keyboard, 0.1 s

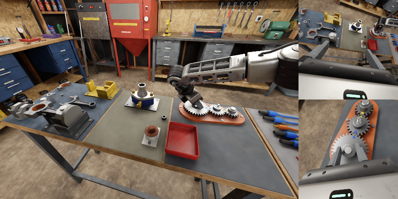R 229 346 425, 62 77 17, 27 0 -96, 42. L -295 67 130, 32 61 72, 94 -10 -33, 110. Base. Head -9 37. Camera 394, 0 60 80, 100 0 0

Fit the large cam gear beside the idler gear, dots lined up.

R> z17
